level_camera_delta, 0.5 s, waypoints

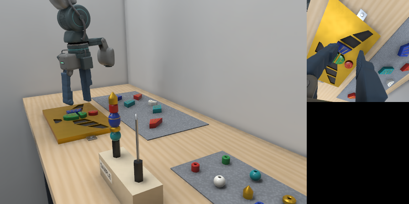R -227 218 814, 4 100 4, 67 -5 74, 53. Base. Camera 269, -1 28 96, 100 2 0

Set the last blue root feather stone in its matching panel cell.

R527501578501379500500 B500500500
